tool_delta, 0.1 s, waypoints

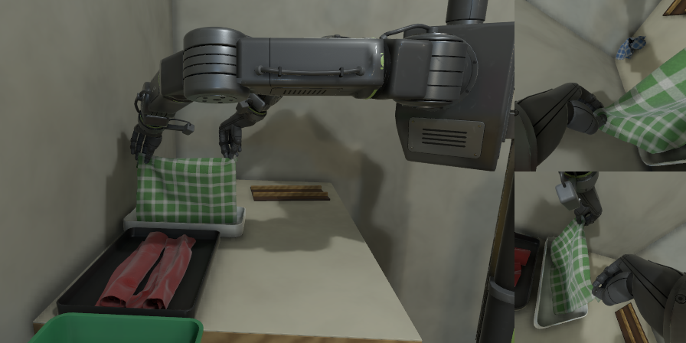R -62 178 899, -4 100 4, -76 -5 65, 0, tips 14 37 103, 17 48 106, 3 44 104, -11 41 103, -23 42 92. L -269 197 907, -31 95 9, 22 16 -96, 0, tips 13 -39 101, 17 -50 105, 4 -50 104, -11 -46 102, -24 -48 92. Base. Camera 373, 1 24 97, 100 -2 0

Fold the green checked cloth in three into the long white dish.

R505497471500500501500t501515493i499488495m501498499r500500500l500502500 L490499471t502489495i500511496m500502499r500500500l500500500 B500500500
